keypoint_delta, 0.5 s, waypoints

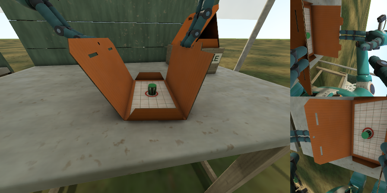R 43 -41 258, -64 77 -2, 77 64 2, 126, tips 0 -75 145, 12 75 146, -12 75 146. L -106 -52 255, 94 35 2, 35 -94 1, 101, tips 0 59 145, 12 -59 146, -12 -58 146. Base. Head 0 32. Camera 968, 0 52 85, 100 0 0

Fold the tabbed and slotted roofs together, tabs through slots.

R507508501495485499484498497t500500500i500502499m500502500 L513544500482433500547438502t500500500i500501500m500500501 B500500500
